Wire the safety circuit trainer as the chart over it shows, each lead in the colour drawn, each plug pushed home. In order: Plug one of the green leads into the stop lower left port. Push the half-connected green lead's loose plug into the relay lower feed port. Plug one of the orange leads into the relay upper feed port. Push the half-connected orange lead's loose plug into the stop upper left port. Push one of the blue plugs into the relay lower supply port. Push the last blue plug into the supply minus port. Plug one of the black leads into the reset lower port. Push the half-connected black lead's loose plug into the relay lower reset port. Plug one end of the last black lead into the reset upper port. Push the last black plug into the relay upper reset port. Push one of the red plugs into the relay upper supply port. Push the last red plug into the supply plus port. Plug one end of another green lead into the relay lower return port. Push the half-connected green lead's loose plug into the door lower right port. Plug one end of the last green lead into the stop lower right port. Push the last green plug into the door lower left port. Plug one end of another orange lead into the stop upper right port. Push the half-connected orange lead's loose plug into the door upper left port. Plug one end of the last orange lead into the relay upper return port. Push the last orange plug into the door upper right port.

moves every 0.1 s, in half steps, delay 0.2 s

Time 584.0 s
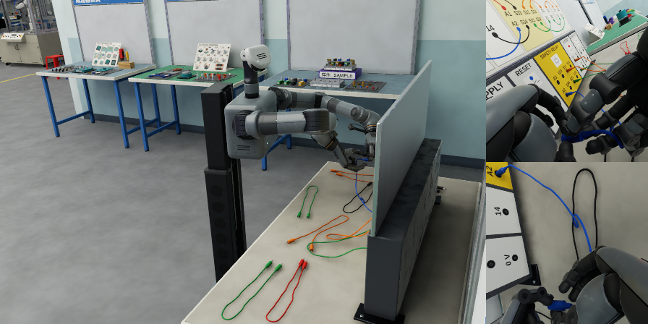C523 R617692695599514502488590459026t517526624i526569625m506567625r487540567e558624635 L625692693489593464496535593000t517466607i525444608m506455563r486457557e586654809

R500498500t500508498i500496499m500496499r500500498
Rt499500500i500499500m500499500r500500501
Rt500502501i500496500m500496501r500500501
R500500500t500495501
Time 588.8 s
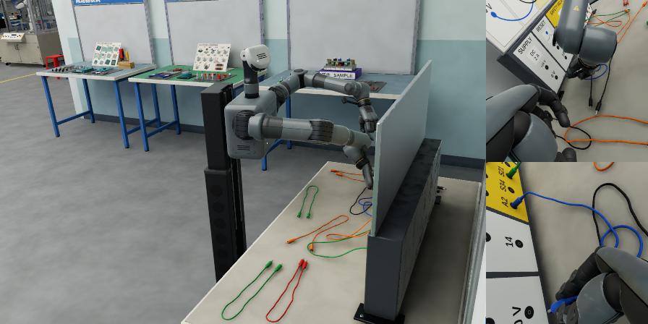C523 R639712668589527464456572446000t516536623i524556626m506542622r486543557e563639646 L633681748500600496478504597014t517475608i526432609m506456575r487459566e563627833

hold
hold
hold
hold
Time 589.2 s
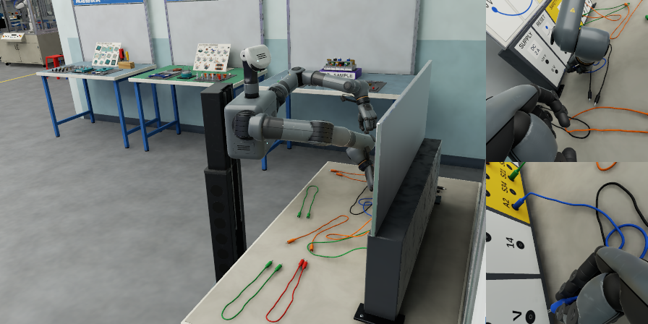C523 R641713666588528461453570446000t516536623i524556626m506542622r486543557e563640647 L633680753500600500476500597014t517475608i526432609m506456575r487459566e562626834

hold
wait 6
R509502498495504494500
R518502493493510488500
R522504493490512485500
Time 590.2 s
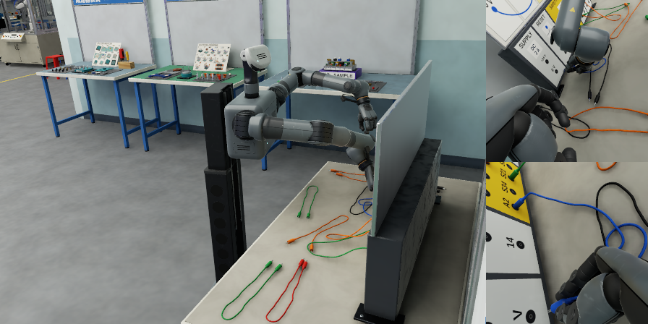C523 R641713666588528461454570446000t516536623i524556626m506542622r486543557e563640647 L633680753500600500476500597014t517475608i526432609m506456575r487459566e562626834

R522502493492512486500
R513502497495508491500
R503500498
hold
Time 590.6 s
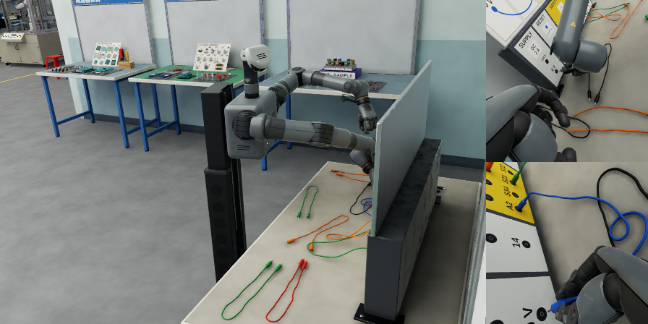C523 R646713664586516452456571445000t516536623i524556626m506542622r486543557e564644654 L633680753500600500476500597014t517475608i526432609m506456575r487459566e562626834

hold
R508500497
R517500492
R521500488
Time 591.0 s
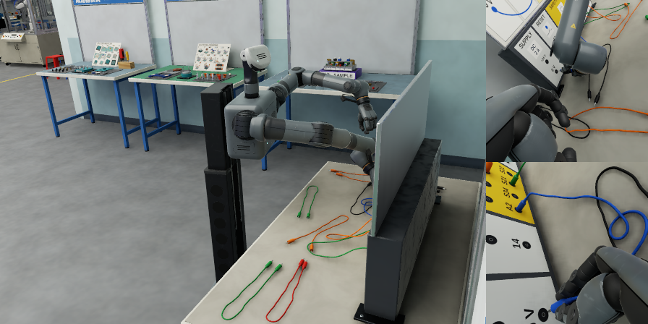C523 R646713664586515451457571445000t516536623i524556626m506542622r486543557e565644655 L633680753500600500476500597014t517475608i526432609m506456575r487459566e562626834

R520498487
R522498485500498500500
R523498484
R525500483
